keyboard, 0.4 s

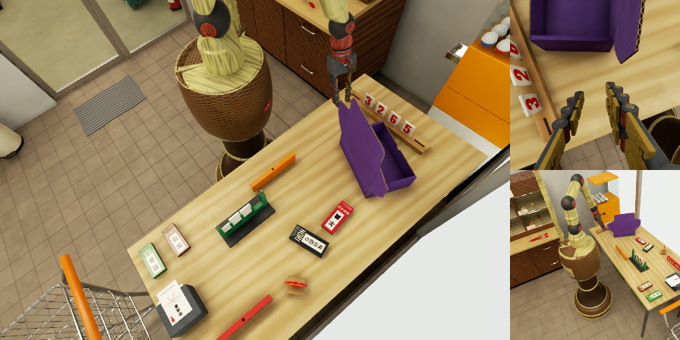R 213 902 757, 8 95 -29, -95 -1 -31, 34. Base. Camera 1870, -13 88 46, 99 14 0

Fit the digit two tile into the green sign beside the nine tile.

> d89 f3 w9 i9 q10 j4
